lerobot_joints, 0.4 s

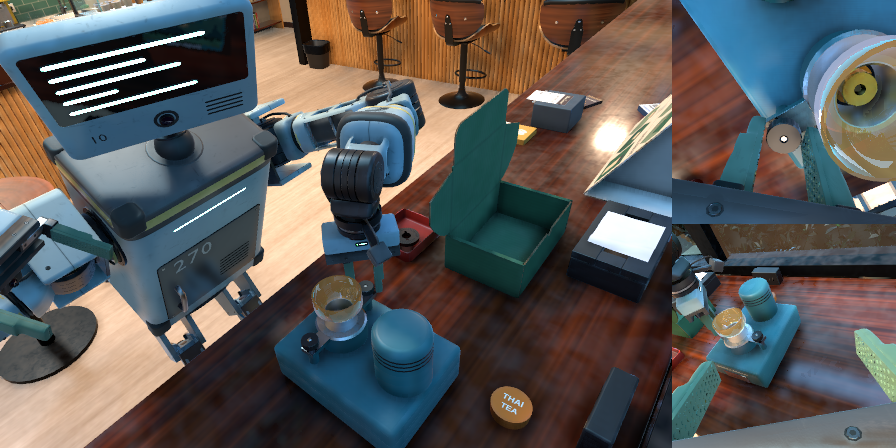R joints 74 81 14 138 -73 77 34, 344 -283 322, 77 49 -42, 51 -86 -7, 110. L joints 134 18 -91 88 -71 96 26, 494 51 135, 0 0 -100, -70 -71 0, 31. Torso joints 428. Base. Camera 846 -325 650, -58 55 -60, 74 66 -12
{"right_j1.pos": 73.8, "right_j2.pos": 81.4, "right_j3.pos": 14.4, "right_j4.pos": 138.3, "right_j5.pos": -73.4, "right_j6.pos": 77.1, "right_j7.pos": 34.4, "right_grip.pos": 100, "left_j1.pos": 134.2, "left_j2.pos": 18.4, "left_j3.pos": -91.1, "left_j4.pos": 87.8, "left_j5.pos": -71.4, "left_j6.pos": 95.5, "left_j7.pos": 25.8, "left_grip.pos": 28, "t1.pos": 427.9, "forward.pos": 0.0, "left.pos": 0.0, "turn_left.pos": 0.0}

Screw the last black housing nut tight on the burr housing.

{"right_j1.pos": 73.9, "right_j2.pos": 81.5, "right_j3.pos": 14.3, "right_j4.pos": 138.3, "right_j5.pos": -73.4, "right_j6.pos": 77.0, "right_j7.pos": 34.4, "right_grip.pos": 100, "left_j1.pos": 130.8, "left_j2.pos": 18.4, "left_j3.pos": -86.5, "left_j4.pos": 87.7, "left_j5.pos": -74.4, "left_j6.pos": 98.8, "left_j7.pos": -15.4, "left_grip.pos": 18, "t1.pos": 427.9, "forward.pos": -0.1, "left.pos": 0.2, "turn_left.pos": 0.0}
